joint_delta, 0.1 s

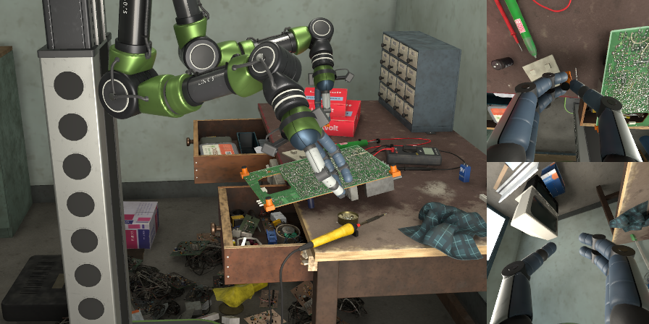R joints 33 -17 127 -31 -69 -94, 405 -465 225, 55 -15 -82, 26 96 0, 34, tips 0 -26 145, 12 25 146, -12 25 146. L joints 12 5 97 40 -105 86, 499 243 135, 5 2 -100, 0 -100 -2, 2, tips 0 10 144, 12 -9 146, -12 -9 147. Torso joints 714. Base. Camera 198 -1480 637, 4 94 -34, 100 -4 -1

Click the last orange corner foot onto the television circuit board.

R501500500501500499500t500500500i500500500m500500500 L422548434492546451498t500489495i500508497m500510496
